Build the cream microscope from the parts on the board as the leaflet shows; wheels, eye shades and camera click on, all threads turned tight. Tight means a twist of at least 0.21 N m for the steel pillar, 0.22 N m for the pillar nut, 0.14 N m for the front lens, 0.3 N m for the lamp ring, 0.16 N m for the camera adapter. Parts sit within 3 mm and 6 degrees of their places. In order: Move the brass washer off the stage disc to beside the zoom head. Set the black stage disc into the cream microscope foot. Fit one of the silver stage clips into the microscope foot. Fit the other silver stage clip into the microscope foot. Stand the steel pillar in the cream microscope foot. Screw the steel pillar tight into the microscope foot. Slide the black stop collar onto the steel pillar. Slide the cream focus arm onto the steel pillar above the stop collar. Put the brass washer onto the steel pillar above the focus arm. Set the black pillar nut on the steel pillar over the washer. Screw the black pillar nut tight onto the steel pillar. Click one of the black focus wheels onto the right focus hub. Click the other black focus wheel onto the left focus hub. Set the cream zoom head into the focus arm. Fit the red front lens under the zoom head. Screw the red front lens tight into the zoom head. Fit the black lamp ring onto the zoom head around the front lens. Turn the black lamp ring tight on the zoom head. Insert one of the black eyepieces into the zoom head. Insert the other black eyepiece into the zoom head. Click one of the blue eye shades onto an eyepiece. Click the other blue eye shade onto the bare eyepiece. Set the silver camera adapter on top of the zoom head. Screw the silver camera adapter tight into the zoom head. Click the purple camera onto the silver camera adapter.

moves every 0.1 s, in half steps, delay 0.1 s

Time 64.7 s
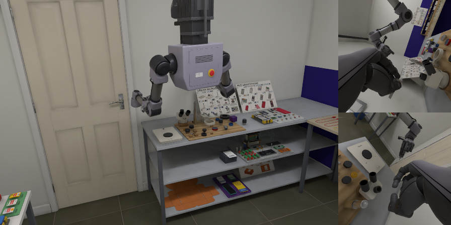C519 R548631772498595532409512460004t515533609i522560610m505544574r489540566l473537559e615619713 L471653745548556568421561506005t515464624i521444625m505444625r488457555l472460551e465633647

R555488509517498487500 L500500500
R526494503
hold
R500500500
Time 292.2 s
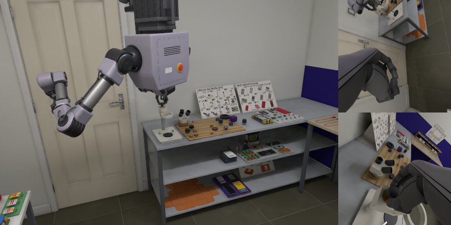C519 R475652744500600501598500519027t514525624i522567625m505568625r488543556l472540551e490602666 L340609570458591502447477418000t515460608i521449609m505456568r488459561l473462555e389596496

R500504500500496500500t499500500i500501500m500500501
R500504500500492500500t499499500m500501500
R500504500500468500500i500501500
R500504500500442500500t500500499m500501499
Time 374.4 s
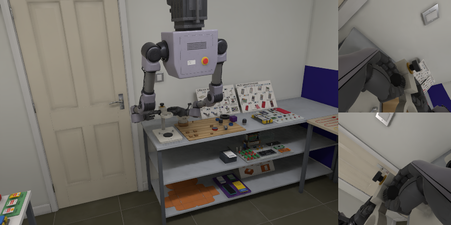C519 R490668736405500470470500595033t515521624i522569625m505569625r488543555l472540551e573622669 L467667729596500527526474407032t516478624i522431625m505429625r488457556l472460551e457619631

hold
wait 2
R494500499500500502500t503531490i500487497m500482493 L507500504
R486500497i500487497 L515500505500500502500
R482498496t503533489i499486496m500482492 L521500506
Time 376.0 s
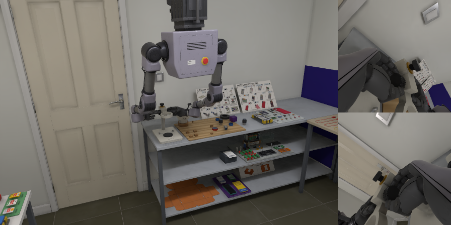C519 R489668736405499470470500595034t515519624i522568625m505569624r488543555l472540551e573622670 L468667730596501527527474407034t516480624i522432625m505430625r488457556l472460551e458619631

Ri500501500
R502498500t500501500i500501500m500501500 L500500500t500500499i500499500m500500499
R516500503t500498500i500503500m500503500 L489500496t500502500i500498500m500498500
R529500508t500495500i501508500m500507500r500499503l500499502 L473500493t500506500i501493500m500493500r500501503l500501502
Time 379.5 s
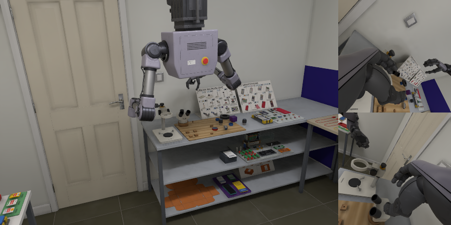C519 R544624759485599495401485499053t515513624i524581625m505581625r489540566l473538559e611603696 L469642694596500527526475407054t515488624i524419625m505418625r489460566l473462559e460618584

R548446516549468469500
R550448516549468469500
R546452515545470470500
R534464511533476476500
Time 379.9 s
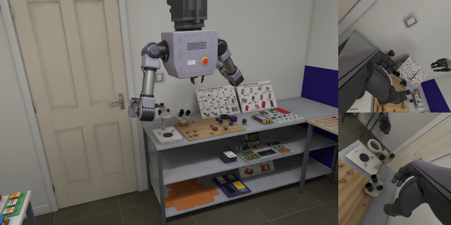C519 R555613764504595530404512474053t515513624i524581625m505581625r489540566l473538559e617598699 L469642694596500527526475407054t515488624i524419625m505418625r489460566l473462559e460618584

R525476507524484484500
R513488505512492492500
hold
R498500500
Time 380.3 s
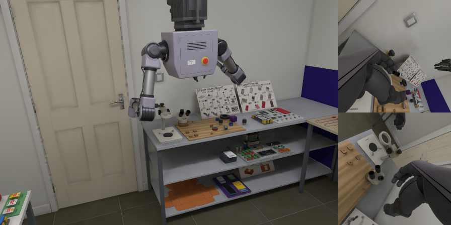C519 R559609765508591542408522469053t515513624i524581625m505581625r489540566l473538559e619596699 L469642694596500527526475407054t515488624i524419625m505418625r489460566l473462559e460618584

hold
hold
B499496500
B498488500
B497479501
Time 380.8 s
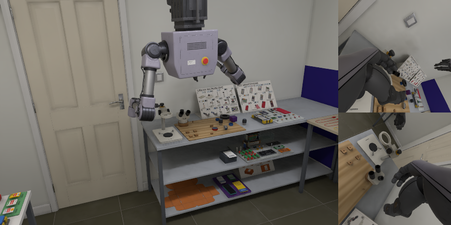C519 R560609765508591541408522469053t515513624i524581625m505581625r489540566l473538559e621596700 L470642694596500527526475407054t515488624i524419625m505418625r489460566l473462559e462618585

B495470501
B494462501
B493455501
B492449501
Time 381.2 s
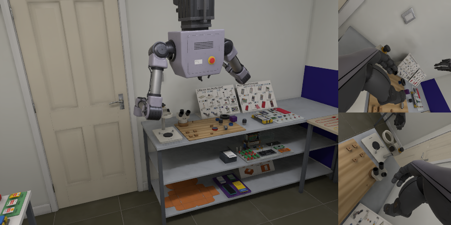C519 R573609769508591541408522469053t515513624i524581625m505581625r489540566l473538559e636596704 L484642698596500527526475407054t515488624i524419625m505418625r489460566l473462559e478618589

B491444501
B490439501
B490436501
B489434502
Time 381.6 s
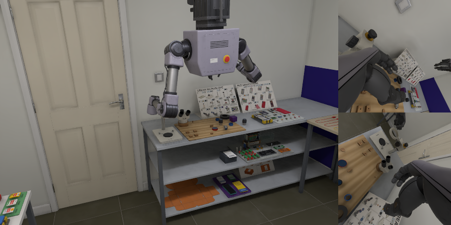C519 R597609776508591541408522468053t515513624i524581625m505581625r489540566l473538559e661596712 L508642705596500527526475407054t515488624i524419625m505418625r489460566l473462559e503618596

B489432502
B489432502
B490433501
B490435501
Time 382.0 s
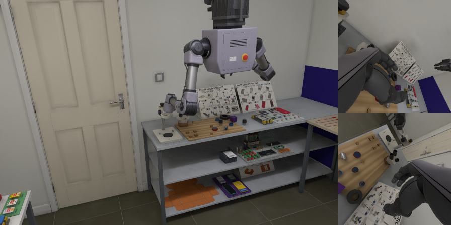C519 R626609785508591541408522468053t515513624i524581625m505581625r489540566l473538559e690596720 L537642713596500528527475407054t515488624i524419625m505418625r489460566l473462559e533618604

B490437502
B491442502
B491446501
B492453501
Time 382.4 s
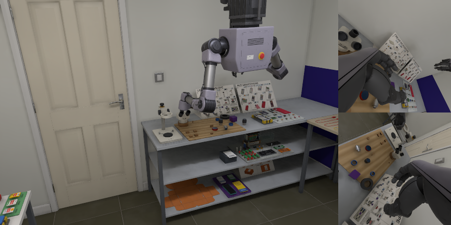C519 R652609793507591541408522467053t515513624i524581625m505581625r489540566l473538559e716596728 L563642720596500528527475407054t515488624i524419625m505418625r489460566l473462559e559618611

B494460501
B495466501
B496474500
B497483500
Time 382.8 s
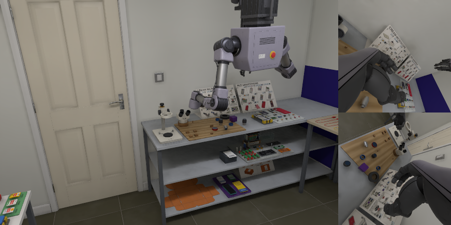C519 R668609798507591541408522467053t515513624i524581625m505581625r489540566l473538559e730596733 L580642725596500529528475407054t515488624i524419625m505418625r489460566l473462559e573618615

B498492500
hold
hold
hold
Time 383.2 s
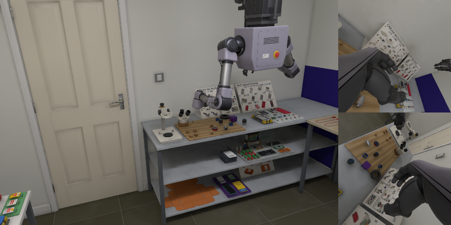C519 R671609798507591541408522467053t515513624i524581625m505581625r489540566l473538559e732596733 L583642725596500528528475407054t515488624i524419625m505418625r489460566l473462559e575618615

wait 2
Lt500501501i500498501m500500501
Lt499506501i501492501m500496501r500501506l500501502
Lt499515501i502483501m500487502r500497528l501503516
Lt500520499i502482500m500480501r498469552l498487540
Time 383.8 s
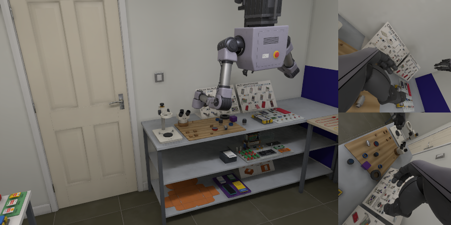C519 R671609798507591541408522467053t515513624i524581625m505581625r489540566l473538559e732596733 L583642725596500528528475407061t515491625i524414626m505416626r489461569l473463561e575618615

Lt500518498i502484498m500480499r496441549l491453546
Lr495443527l486433526
Lr497461505l489448504
Lr498483498l495479495
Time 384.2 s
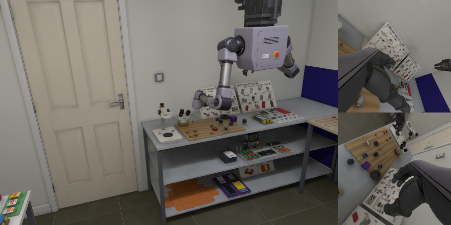C519 R671609798507591541408522467053t515513624i524581625m505581625r489540566l473538559e732596733 L583642725596500528528475407096t515511623i526395625m505395625r485405623l463411608e575618616

Lt500497501m500501500r500495499l499496498
L491502506499500506500i500504501m500504500r500501499
L476508516497502516500t500493502i500502501m500502501r500503500
L455514532496504532500t500489503i500505502m500503501
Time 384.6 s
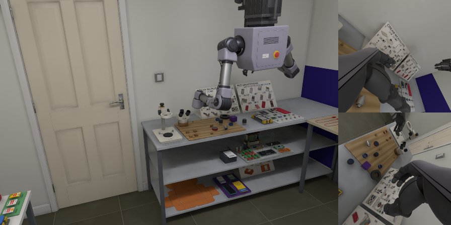C519 R671609798507591541408522467053t515513624i524581625m505581625r489540566l473538559e732596733 L581643726596503528528475407096t515509624i526397625m505396625r484397622l461401604e574618617

L433522548492506547500t500498500i500502500m500501500
L423528560491506557500t500503499i500501500l500501501
L418530565490506561500
L420530563490506561500
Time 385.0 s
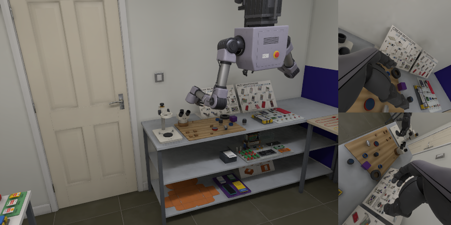C519 R671609798507591542408522467053t515513624i524581625m505581625r489540566l473538559e732596733 L566649737589539523532480407090t515506625i525403627m505398625r484398622l461400604e569620633

L419532565489508563500
L424532564490508561500
L421532566491508564500
L424534564491506564500
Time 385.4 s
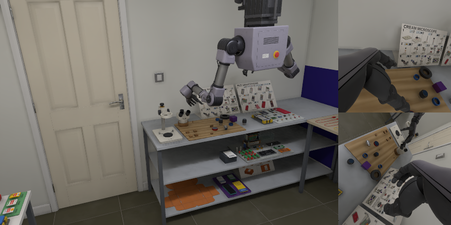C519 R671609798507591542408522467053t515513624i524581625m505581625r489540566l473538559e732596733 L547658750564576514534488407092t515508624i525403627m505398625r484398622l461401605e568620654

L424536564489506563500
L426536563489508563500
L426536563489508563500
L441532551491506553500
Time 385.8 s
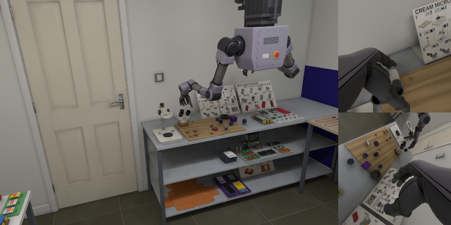C519 R671609798507591542408522467053t515513624i524581625m505581625r489540566l473538559e732596733 L529666763524597504533496406092t515508624i525403627m505398625r484398622l461401605e570615674

L460522537494504540500
L480512520497502524500
L492506509500502510500
hold
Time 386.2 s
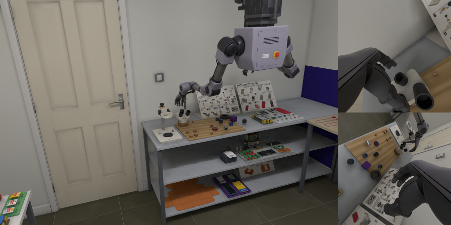C519 R671609798507591542408522467053t515513624i524581625m505581625r489540566l473538559e732596733 L520670770500600500531500405092t515508624i525403627m505398625r484398622l461401605e571612681

hold
hold
hold
hold
L498502500
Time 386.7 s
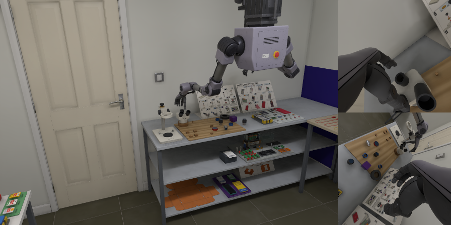C519 R671609798507591541408522467053t515513624i524581625m505581625r489540566l473538559e732596733 L520670770500600500530500405092t515508624i525403627m505398625r484398622l461401605e571612681

hold
hold
hold
L500516498
L500532498500498500500
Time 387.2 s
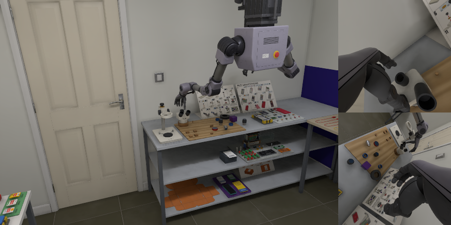C519 R671609798507591541408522467053t515513624i524581625m505581625r489540566l473538559e732596733 L519671770500600500530500405092t515508624i525403627m505398625r484398622l461401605e570612681

L500540498
L500542500
L500542500
L500536500
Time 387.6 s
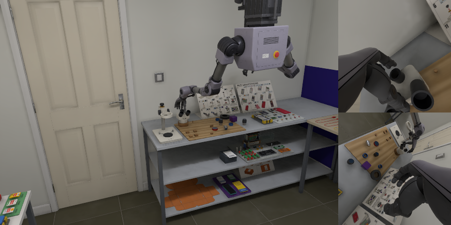C519 R671609798507591541408522467053t515513624i524581625m505581625r489540566l473538559e732596733 L520680770500600500531500405092t515508624i525403627m505398625r484398622l461401605e569610683

L500532500
L500528498
L500518498i500495498
hold
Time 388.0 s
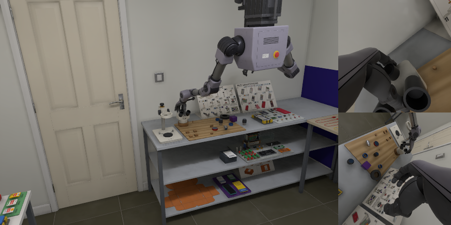C519 R671609798507591542408522467053t515513624i524581625m505581625r489540566l473538559e732596733 L520686770500600500531500405093t515508624i525402627m505398625r484398622l461401605e568609685

Li501495498
Li501495497
Lt500497500i501494498m500502500r500501500l500501500
Lt500494500i500496499m500505500r500504500l501503502
Lm500505500l500502501
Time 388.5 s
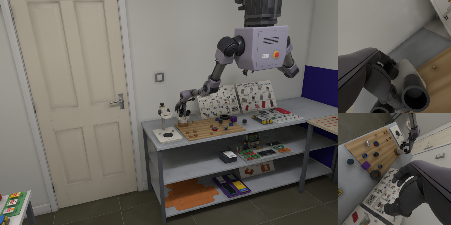C519 R671609798507591541408522467053t515513624i524581625m505581625r489540566l473538559e732596733 L520687770500600500531500405093t515506624i526398626m505399625r484399622l461402605e568609685

Lt500495500m500505500r500504500l500499500
Lt500494500m500505500r500504500l500501500
Lt500494500m500505500r500504500l501503501
Lt500494500m500505500r500504500l500502501
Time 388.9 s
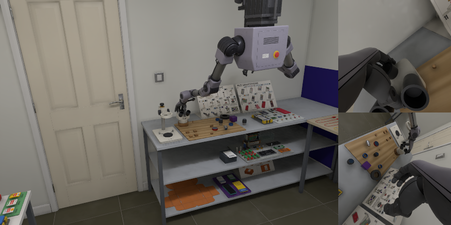C519 R671609798507591541408522467053t515513624i524581625m505581625r489540566l473538559e732596733 L520687770500600500531500405083t515499624i526396625m505406625r485404622l462404606e568609685

Lt500494500m500505500r500504500
Lt501483500i499508502r500501500l501502501
Lt502466497i499517504m500509500
Lt503453491i498524504m500513499r500506500
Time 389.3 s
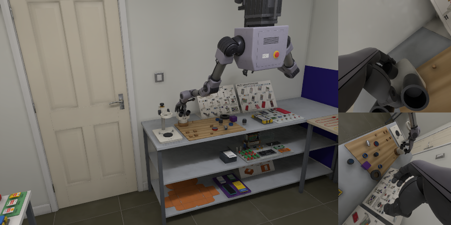C519 R671609798507591541408522467053t515513624i524581625m505581625r489540566l473538559e732596733 L520687770500600500531500405077t515495624i525400626m505407625r485406622l462406607e568609685

Li499518503m500514499r500507500
Lt504454489i499517502m500515498r500507500l500501501
Lr500507500
hold
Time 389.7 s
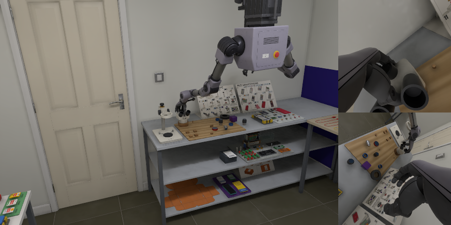C519 R671609798507591541408522467053t515513624i524581625m505581625r489540566l473538559e732596733 L520687770500600499531499405073t514494625i525405627m505408625r485408622l462407608e568609685

L500498500t504454489i499514501r500508500
L500492500
L500484502
L499468504
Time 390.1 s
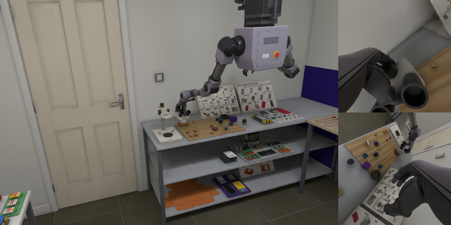C519 R671609798507591541408522467053t515513624i524581625m505581625r489540566l473538559e732596733 L520687769500600499531499405072t515493625i525405627m505406625r485407621l463410609e569610684

L497452505
L497446505
L497440504
L496434501
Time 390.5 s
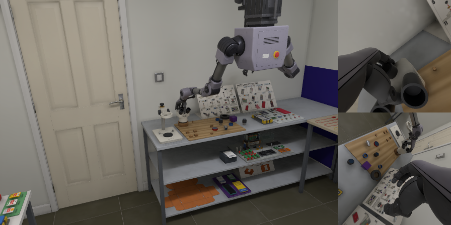C519 R671609798507591541408522467053t515513624i524581625m505581625r489540566l473538559e732596733 L520678769500600500531500405072t515493625i525405627m505406625r485407621l463410609e570612681

L494428499
L491422492i500514502m500517499
L488414487
L486408487
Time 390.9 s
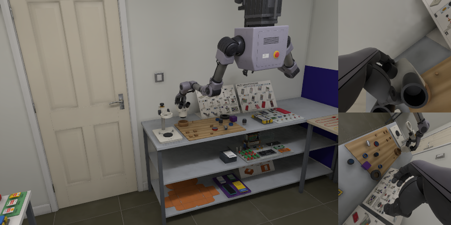C519 R671609798507591541408522467053t515513624i524581625m505581625r489540566l473538559e732596733 L519663768500600500531500405072t515493625i525405627m505406625r485407621l463410609e571613678

L487408485t503456490i500515502
L484412480i500515502
L481414474i500514502
L476418469i500514502
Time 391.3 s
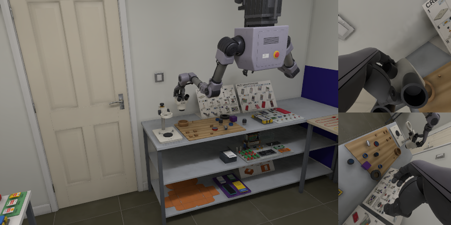C519 R671609798507591541408522467053t515513624i524581625m505581625r489540566l473538559e732596733 L516643763500600500531500405072t515493625i525405627m505406625r485407621l463410609e567613675

L471422462t502456489i500514501
L465430452i500514501
L462440445i500514501
L459452439i500513502
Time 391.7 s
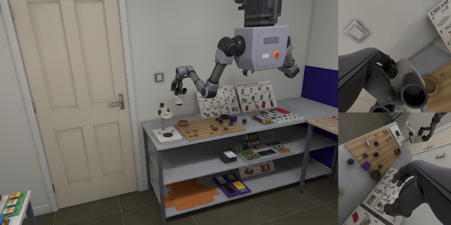C519 R671609798507591541408522467053t515513624i524581625m505581625r489540566l473538559e732596733 L510631754500600500531500405072t515493625i525405627m505406625r485407621l463410609e558613668

L454466434i500513502r500509501
L453482429t502456490i500514502m500518498r500509501
L453492429i500514502r500509501
L453502427i500514502r500508500
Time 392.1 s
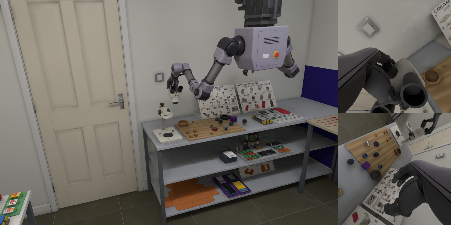C519 R671609798507591541408522467053t515513624i524581625m505581625r489540566l473538559e732596733 L501626739500600500531500405072t515493625i525404627m505406626r485406622l463410609e543610649

L453508429i501514502r500508500
L455512430i501514502r500508500
L455512432i501514502r500508500
L455516432i501513502r500508500
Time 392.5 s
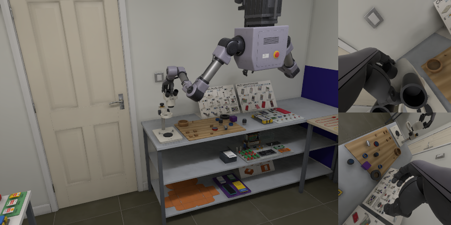C519 R671609798507591541408522467053t515513624i524581625m505581625r489540566l473538559e732596733 L492629723500600500531500405072t514493625i525404627m505406626r485406622l463410609e530599626

L459522439i501513502r500508500
L473530460i501514502r500508501
L489536485t504456490i501514502r500508501
L496528499i501513502r500508501
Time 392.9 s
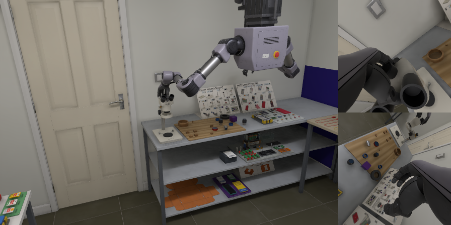C519 R671609798507591541408522467053t515513624i524581625m505581625r489540566l473538559e732596733 L485636712500600500531500405072t514493625i525404627m505406626r485406622l463410609e527592615

L498514502i501513502r500508500
L498500502i501513502r500507500
Li501514502r500507500
Li501514502r500507500
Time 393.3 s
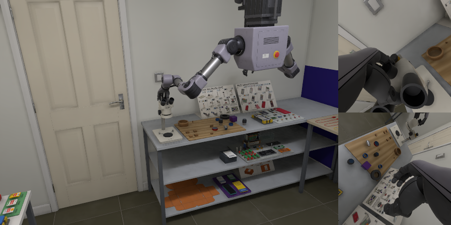C519 R671609798507591541408522467053t515513624i524581625m505581625r489540566l473538559e732596733 L485641712500600500531500405073t514493625i525404627m505406626r485406622l463410609e528594616

Li501513502r500507500
Li501513502r500508500
Li501513502r500508500
L496492501i501513502r500508500
L496490501i501513502r500508500
Li501513502r500508500
Li501513502r500508500
